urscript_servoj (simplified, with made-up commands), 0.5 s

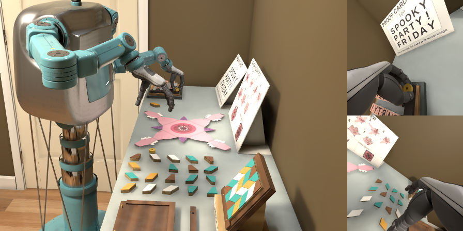R joints 88 54 -84 137 50 -88 82, 419 -182 257, 0 0 -100, 100 0 0, 96, tips 15 -12 123, 21 106 124, 4 106 125. L joints -16 24 43 106 18 -70 24, 284 607 53, -1 0 -100, -61 -79 0, 18, tips 16 -31 124, 25 -63 126, 6 -65 125. Torso joints 363. Base. Camera 814 -1369 733, -24 89 -38, 96 27 3
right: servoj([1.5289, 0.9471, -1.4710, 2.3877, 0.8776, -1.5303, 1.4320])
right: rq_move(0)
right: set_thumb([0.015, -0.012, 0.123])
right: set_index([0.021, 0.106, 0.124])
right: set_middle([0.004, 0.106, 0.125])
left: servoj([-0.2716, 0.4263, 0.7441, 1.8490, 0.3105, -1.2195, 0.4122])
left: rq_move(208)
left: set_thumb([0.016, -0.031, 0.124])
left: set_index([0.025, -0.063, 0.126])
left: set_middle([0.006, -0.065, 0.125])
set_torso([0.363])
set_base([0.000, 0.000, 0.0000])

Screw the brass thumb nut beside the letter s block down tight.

right: servoj([1.5307, 0.9484, -1.4697, 2.3896, 0.8795, -1.5319, 1.4319])
left: servoj([-0.4879, 0.7614, 0.7449, 1.5134, 1.3471, -1.0258, -0.7616])
left: rq_move(248)
left: set_thumb([0.015, -0.034, 0.123])
left: set_index([0.023, -0.059, 0.125])
left: set_middle([0.006, -0.064, 0.124])
set_base([0.000, 0.000, 0.0001])
